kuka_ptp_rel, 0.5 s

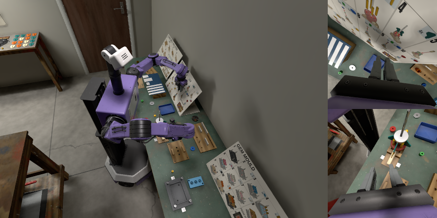R joints 143 19 24 107 20 -83 72, 380 -122 183, -51 29 -81, 49 87 0, 38. L joints 72 70 121 120 -44 -135 -33, 441 302 201, 6 8 -100, 76 -65 0, 13. Torso joints 729. Base. Camera 374 -705 1171, -4 63 -78, 99 11 4

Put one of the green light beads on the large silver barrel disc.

R: PTP_REL {A1 5.30, A2 12.15, A3 -18.32, A4 -0.81, A5 -0.32, A6 8.40, A7 3.44}
L: PTP_REL {A1 -0.15, A2 0.07, A3 0.05, A4 0.04, A5 -0.17, A6 0.16, A7 -0.15}
